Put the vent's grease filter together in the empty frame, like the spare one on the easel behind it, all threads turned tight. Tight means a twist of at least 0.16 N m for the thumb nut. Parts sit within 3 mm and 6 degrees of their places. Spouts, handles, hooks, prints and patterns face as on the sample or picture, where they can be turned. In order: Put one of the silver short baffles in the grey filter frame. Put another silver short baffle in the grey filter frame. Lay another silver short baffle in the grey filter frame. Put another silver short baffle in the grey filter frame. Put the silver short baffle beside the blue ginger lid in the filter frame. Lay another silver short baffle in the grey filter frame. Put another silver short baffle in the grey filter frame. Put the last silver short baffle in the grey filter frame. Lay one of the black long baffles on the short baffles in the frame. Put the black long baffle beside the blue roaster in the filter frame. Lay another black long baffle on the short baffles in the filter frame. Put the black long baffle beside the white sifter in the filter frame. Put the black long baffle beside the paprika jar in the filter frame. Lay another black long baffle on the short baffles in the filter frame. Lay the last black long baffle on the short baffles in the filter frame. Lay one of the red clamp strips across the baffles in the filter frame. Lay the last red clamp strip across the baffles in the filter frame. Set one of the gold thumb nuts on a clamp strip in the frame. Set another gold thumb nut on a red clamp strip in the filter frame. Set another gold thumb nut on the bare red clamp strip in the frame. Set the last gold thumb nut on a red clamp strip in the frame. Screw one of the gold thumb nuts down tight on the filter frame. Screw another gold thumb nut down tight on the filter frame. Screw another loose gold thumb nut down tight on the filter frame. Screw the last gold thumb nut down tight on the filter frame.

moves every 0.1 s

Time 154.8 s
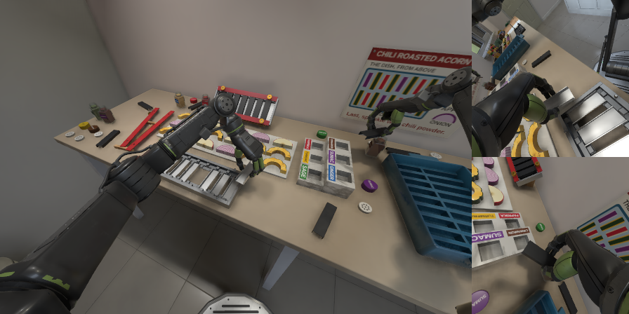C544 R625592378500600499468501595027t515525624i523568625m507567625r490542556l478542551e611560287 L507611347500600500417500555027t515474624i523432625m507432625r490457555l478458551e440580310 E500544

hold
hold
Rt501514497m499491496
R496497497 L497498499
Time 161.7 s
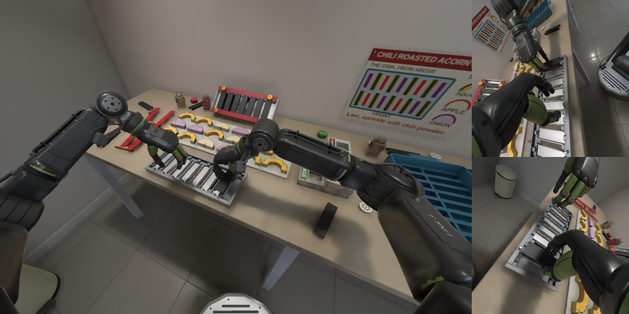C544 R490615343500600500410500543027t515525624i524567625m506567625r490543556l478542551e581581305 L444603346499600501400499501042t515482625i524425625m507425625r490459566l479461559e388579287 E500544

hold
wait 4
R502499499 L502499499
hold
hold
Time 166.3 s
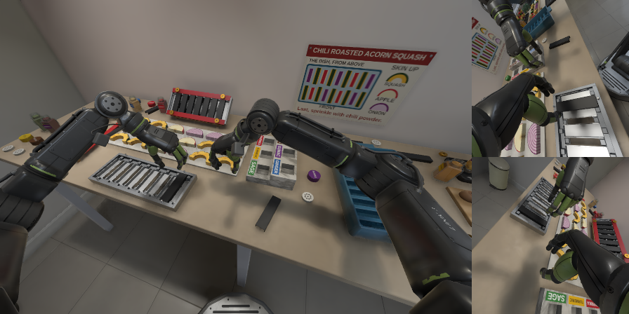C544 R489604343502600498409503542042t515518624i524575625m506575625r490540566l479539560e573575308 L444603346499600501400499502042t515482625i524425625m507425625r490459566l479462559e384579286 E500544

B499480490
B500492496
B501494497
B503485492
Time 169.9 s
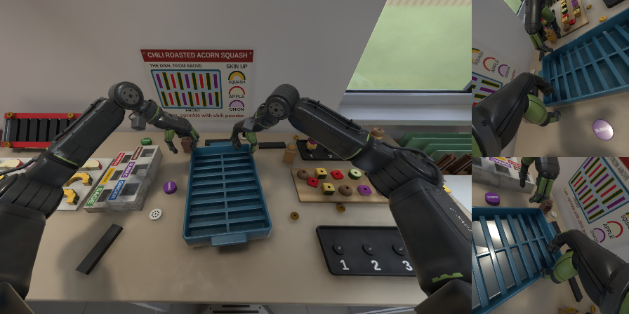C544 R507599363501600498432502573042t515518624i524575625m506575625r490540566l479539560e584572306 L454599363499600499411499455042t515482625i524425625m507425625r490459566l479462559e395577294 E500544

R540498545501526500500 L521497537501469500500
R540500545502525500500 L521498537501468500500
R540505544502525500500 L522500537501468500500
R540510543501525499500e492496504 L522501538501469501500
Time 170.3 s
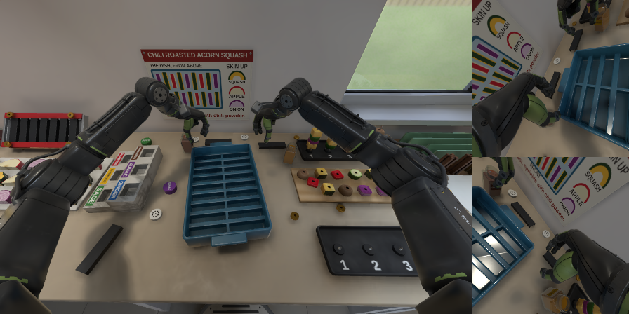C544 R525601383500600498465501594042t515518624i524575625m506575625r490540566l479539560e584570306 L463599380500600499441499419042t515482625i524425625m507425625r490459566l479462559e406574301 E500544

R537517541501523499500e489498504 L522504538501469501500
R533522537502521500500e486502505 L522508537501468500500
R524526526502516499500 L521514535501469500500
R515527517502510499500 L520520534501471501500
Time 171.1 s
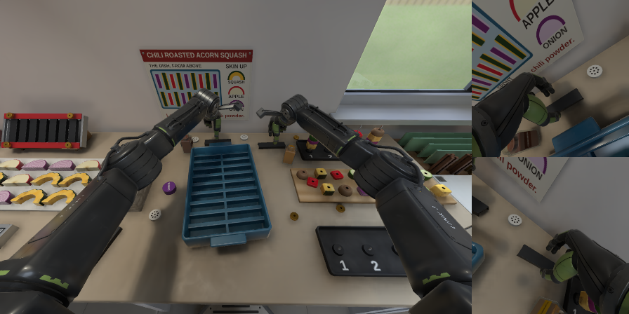C544 R539617400500600500495500600042t515518624i524575625m506575625r490540566l479539560e577574307 L477615405500600499507499400042t515482625i524425625m507425625r490459566l479462559e442571312 E500544

L498510498
R498499498
L499500498
hold
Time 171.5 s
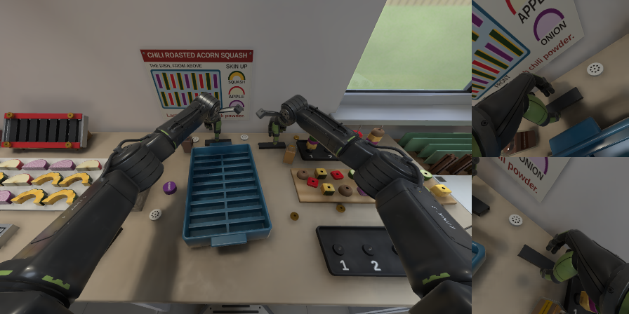C544 R539617400500600500495500600042t515518624i524575625m506575625r490540566l479539560e577574308 L477617405500600500507500400042t515482625i524425625m507425625r490459566l479462559e443572311 E500544

hold
hold
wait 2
L498499497
R498498498 L497499497
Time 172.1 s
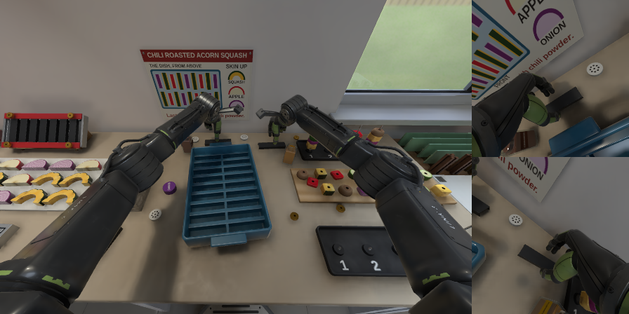C544 R539617400500600500495500600042t515518624i524575625m506575625r490540566l479539560e577574308 L477617405500600500507500400042t515482625i524425625m507425625r490459566l479462559e443572311 E500544

hold
hold
hold
R499505500 L501504500501499500500
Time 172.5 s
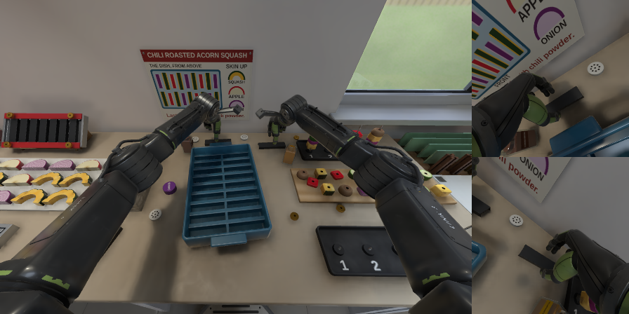C544 R538617400500600500495500600042t515518624i524575625m506575625r490540566l479539560e577574308 L476617405500600500507500400042t515482625i524425625m507425625r490459566l479462559e443572311 E500544

R498512501 L501510502501498499500
R498514500 L501514501
R499512499t500505500i500496500m500495500 L500513499t500494500i500505500m500505500
R499511498 L499510498
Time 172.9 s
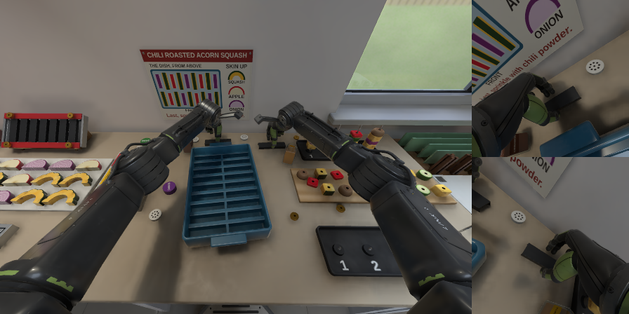C544 R538624400500600500495500600037t515521625i524573625m506572625r490540566l479539560e575577307 L477623406501600500509500400036t515479625i524428625m507427626r490459566l479462559e446574311 E500544

R500509498t500505500i500496500m501495500 L499508498t500494500i500505500m500505500
R500504498t500505500i500496500m501495500 Lt500495500i500505500m500505500
Ri500496500m500495500 L499501497t500495500i500504500m500505500
R499499499t499500500i500496500m499500500 Lt500499500i500501500m500501500
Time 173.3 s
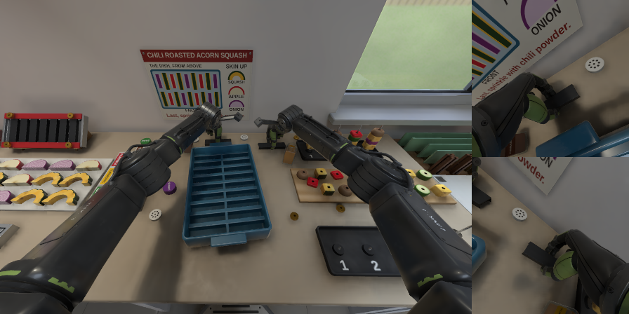C544 R538626400500600500495500600029t515524625i524568625m506568626r490540566l479539560e575578307 L477625406501600500509500400029t515476625i524432626m507432626r490459566l479462559e447575311 E500544

Rt500503499i499500500m500499499 Lt500493498i500502499m500502498r500500499l500499500
Rt500509498i500499500m500497499r500500499l500500499 Lt501487497i499504499m499505498r500500497l501499498
Rt501515497i499496499m500494498r500500497l501500497 Lt501484496i499506499m499507498
R500497498t501515497i499494499m500493498 L500497498t501486496r500500497l501499497
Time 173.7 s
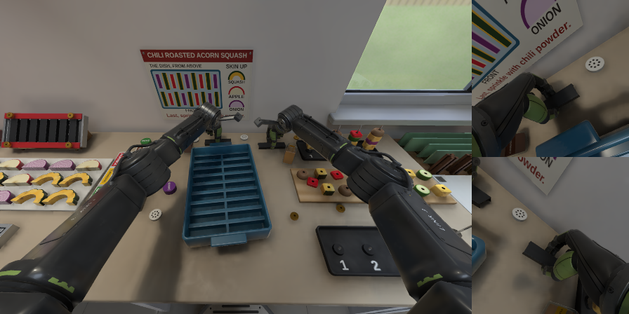C544 R538626400500600500495500600027t515526624i523569625m506568625r490540564l479539558e575578307 L477625406501600500509500400027t515474624i524432625m506431625r490459563l479461557e447575311 E500544

R500487498i499493498m500492497r500500497l501500497 L500485498t501485496i499508498m500508497r500500497
R500473499r500500497 L499470498t501486496m500508497r500500497l500500498
R499457499l500500498 L499453498r500500497l500500498
R499448498500500499500t501514496m499492498r500500497l500500498e500474506 L499442498e500470504
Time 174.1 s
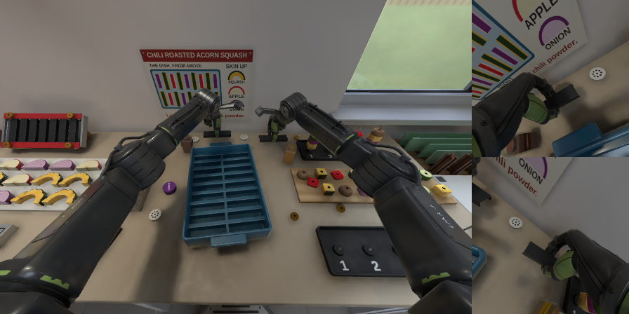C544 R538612400500600500495500600027t515526625i523568625m507568625r491540560l479539555e576574308 L477611406501600500509500400027t515474624i523432625m506432625r490459560l479460554e445570311 E500544

R500451498 L499445498r500499497l500499498e504468504
R500460499500500500500r499501497l500501498 L499455498
R499471499 L500468498
R499482499 L500481498r499499498l500499498
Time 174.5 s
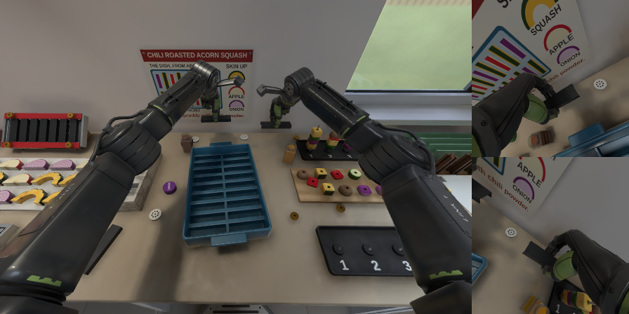C544 R538597400500600500495500600027t515526624i523568625m506568625r490541557l479540553e576564310 L477593406501600500508500400027t515474624i523432625m506432625r490458557l479459552e445559313 E500544

R500491499r500501499l500501498 L499490498
hold
hold
Rr500501499
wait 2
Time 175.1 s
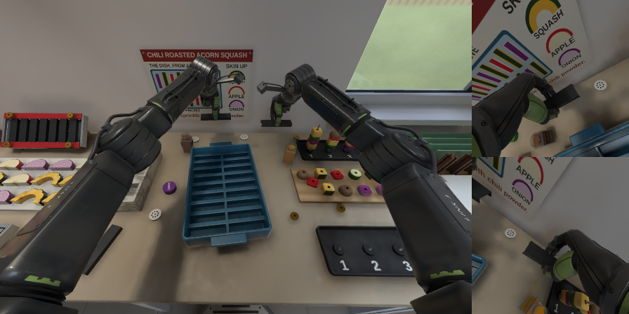C544 R538596400500600500495500600027t515526624i523568625m506568625r490542556l478541551e576563310 L477592406501600500508500400027t515474624i523432625m506432625r490458556l478458551e446558313 E500544

B499503501
B496512504
B491524508
B486536513
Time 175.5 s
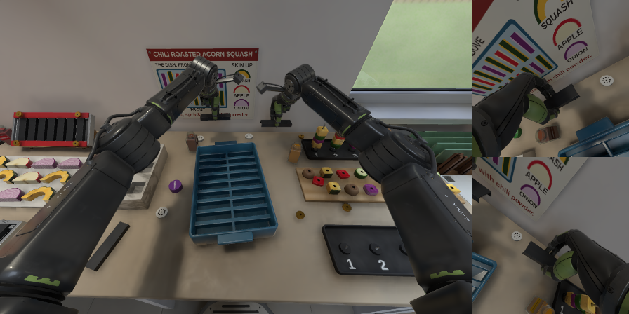C545 R537597399500600500495500600027t515526624i523568625m506568625r490542556l478541551e576563309 L476592406500600500509500400027t515474624i523432625m506432625r490458556l478458551e445558313 E500544

B483546516
B480553518
B479556520
B478557520
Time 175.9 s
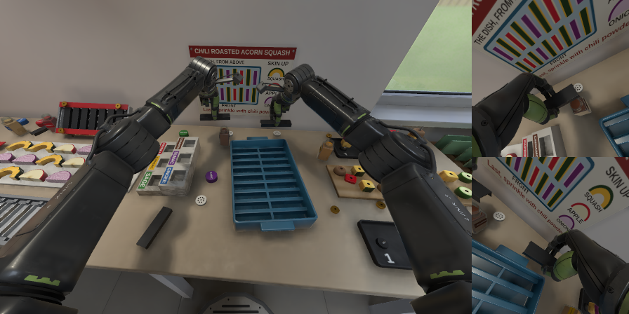C544 R538596400500600500495500600027t515526624i523568625m506568625r490542556l478541551e580563310 L477592406501600500509500400027t515474624i523432625m506432625r490458556l478458551e449558314 E500544

B479554519
B481549517
R501499499 B485541515
B489531511
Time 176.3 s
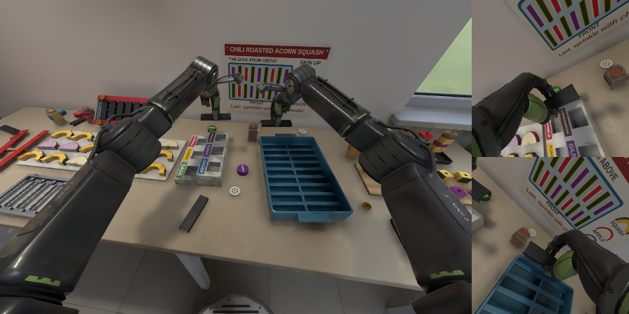C544 R538596400501600500495500600027t515526624i523568625m506568625r490542556l478541551e580563311 L477592406501600500508500400027t515474624i523432625m506432625r490458556l478458551e450558314 E500544

B493519507
B497508503
B500504501
B501509503
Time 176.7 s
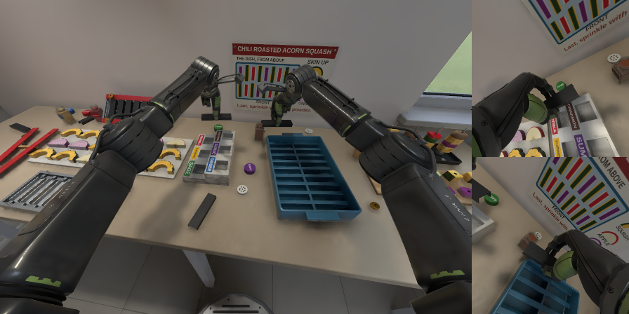C544 R538596400500600500495500600027t515526624i523568625m506568625r490542556l478541551e576563310 L478592406500600500508500400027t515474624i523432625m506432625r490458556l478458551e446558313 E500544

B500518506
B500526509
B500533511
B500539513
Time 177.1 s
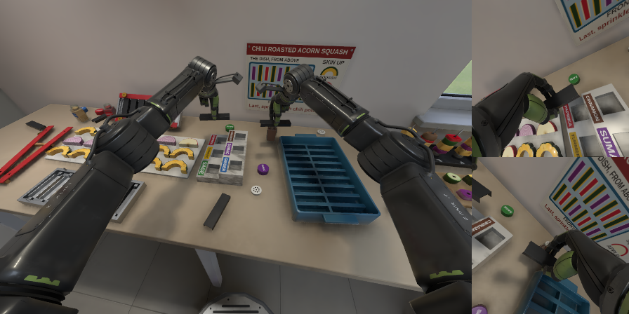C544 R537596400500600500495500600027t515526624i523568625m506568625r490542556l478541551e578563309 L476592406501600500509500400027t515474624i523432625m506432625r490458556l478458551e447558313 E500544

B500545514
B500549515
B500553517
B499557519
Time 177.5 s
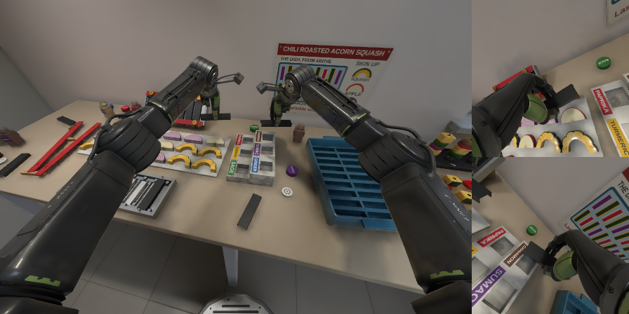C544 R537596400500600500495500600027t515526624i523568625m506568625r490542556l478541551e579563309 L477592406500600500508500400027t515474624i523432625m506432625r490458556l478458551e449558313 E500544

B499561521
B500564521
B500566522
B500567522
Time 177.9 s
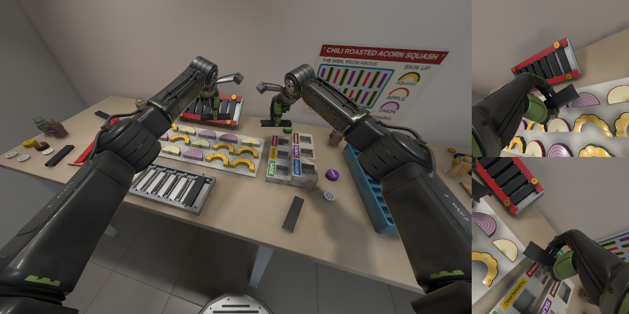C544 R538596400500600500495500600027t515526624i523568625m506568625r490542556l478541551e580563309 L477592406501600500509500400027t515474624i523432625m506432625r490458556l478458551e450558313 E500544

B499567522
B499566522
B499565521
B500562520
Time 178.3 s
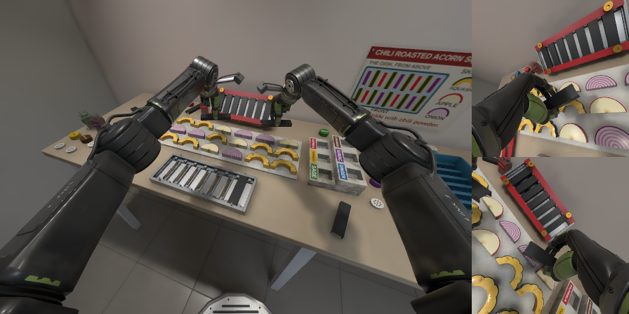C544 R538596400500600500495500600027t515526624i523568625m506568625r490542556l478541551e580563309 L477592406501600500508500400027t515474624i523432625m506432625r490458556l478458551e450558313 E500544

B500559520
B500556519
B500552517
B500547515
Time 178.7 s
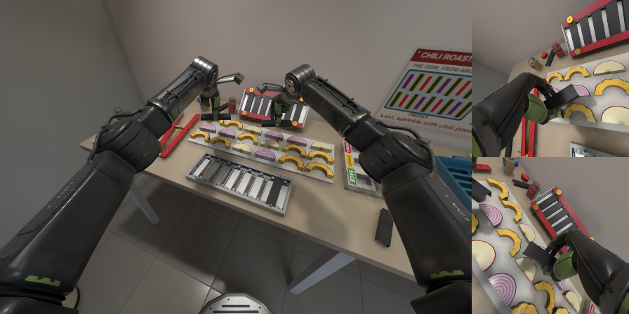C544 R538596400500600500495500600027t515526624i523568625m506568625r490542556l478541551e580563309 L477592406501600500508500400027t515474624i523432625m506432625r490458556l478458551e450558313 E500544

B500541514
B500535512
B500529509
B500522507
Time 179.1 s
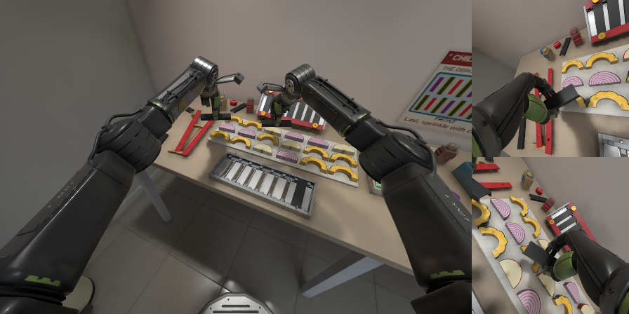C544 R538596400501600500495500600027t515526624i523568625m506568625r490542556l478541551e578563309 L477592406501600500508500400027t515474624i523432625m506432625r490458556l478458551e448558313 E500544

B500515505
B500508503
hold
hold
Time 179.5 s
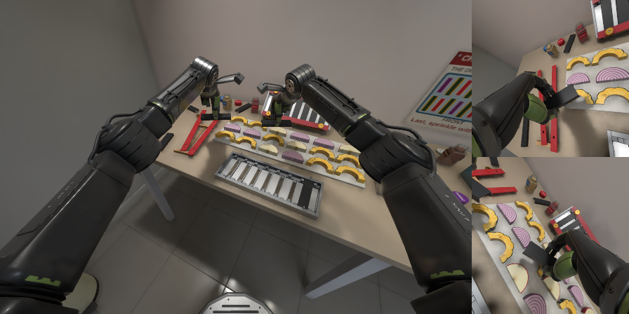C544 R538596400500600500495500600027t515526624i523568625m506568625r490542556l478541551e576563310 L477592406501600500508500400027t515474624i523432625m506432625r490458556l478458551e446558313 E500544

hold
hold
hold
hold
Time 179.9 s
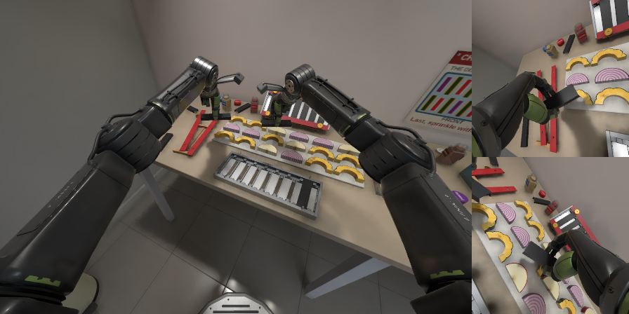C544 R538596400500600500495500600027t515526624i523568625m506568625r490542556l478541551e576563310 L477592406500600500508500400027t515474624i523432625m506432625r490458556l478458551e446558313 E500544

R501493486500494500500 L501494493500506500500
R503487472500487500500t500514497i500494499m500492497r500501500 L504489488500514500500
R506487455500479500500 L506489482500522500500
R507490441499472501500 L508491478500528499500
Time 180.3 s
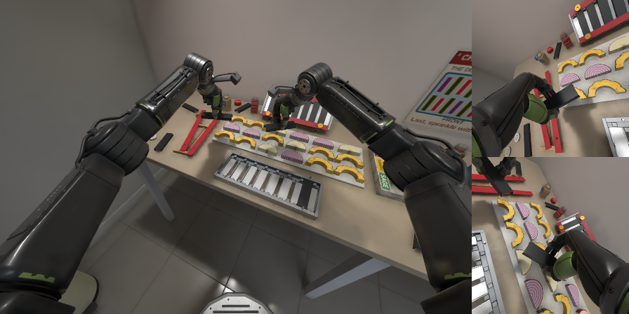C544 R540592386501600501471499596027t515526625i524568625m506567625r490543556l478541551e587565305 L479589401500600500484500401027t515474624i523432625m506432625r490458556l478458551e439560313 E500544

R508494435499469501500 L509494476500531499500
R507498434499467501500e543507468 L509495476500532499500
R507507435499467501500 L508498477499532499500
R507516436499469500500 L508498478499532499500
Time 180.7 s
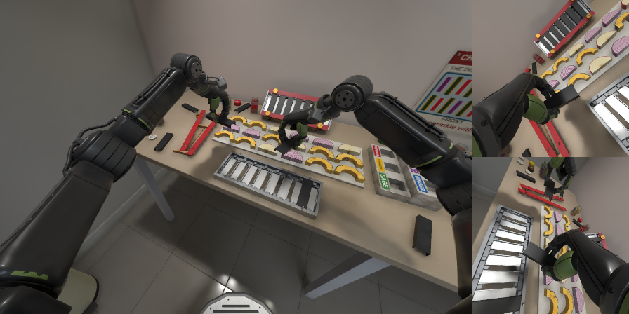C544 R543593358500600501430499572027t515526625i524568625m506567625r490543556l478541551e607569291 L483587391501600500439500421027t515474624i523432625m506432625r490458556l478458551e431564312 E500544

R506528442499472500500 L508499477500532500500
R505537451498476501500 L508499477500531500500
R503540466498483501500 L508499477500531499500
R501538479499490500500 L508499477500532499500
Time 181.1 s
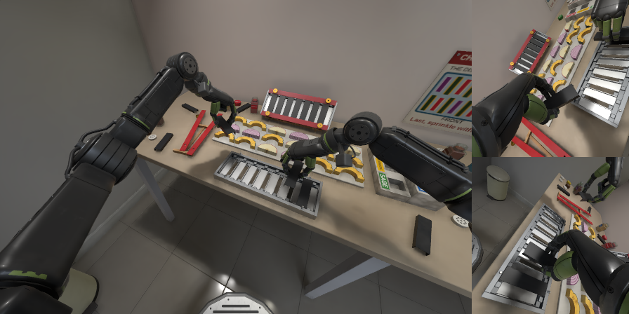C544 R545610341500600500412500547027t515526625i524568625m506567625r490543556l478541551e617576278 L487587382500600500409500458027t515474624i523432625m506432625r490458556l478458551e431566312 E500544

R500530490500495500500 L507501478500532500500
R499519496 L508503478500531500500
R499510498 L508508476500532500500e515494503
L508514476500531500500
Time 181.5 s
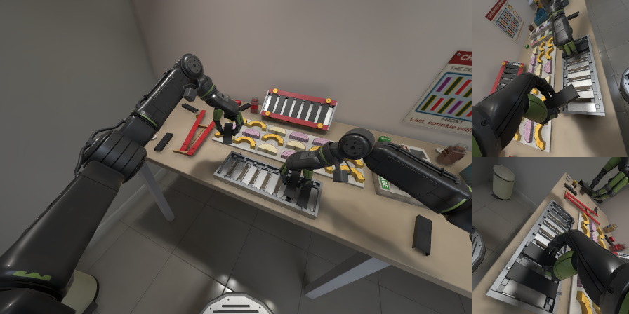C544 R546618339500600501411500545027t515526625i524568625m506567625r490543556l478541551e617579275 L491591372500600500400500505027t515474624i523432625m506432625r490458556l478458551e436565312 E500544

L507525477500531500500t500486497m500507498r500499500
L507536478499529499500
R499499499 L505541483500521499500
L503539489500513500500
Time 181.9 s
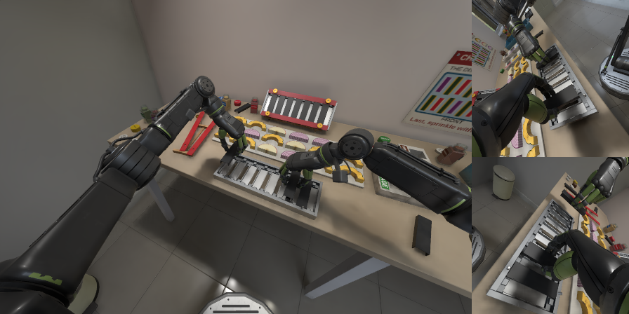C544 R545618339500600500411500545027t515526625i524568625m506567625r490543556l478541551e617579275 L494607365500600500409500541027t514474624i523432625m507432625r490457556l478458551e442570312 E500544

L500530494500507500500
L499519497
L499509498
Rt502514496 L499502498
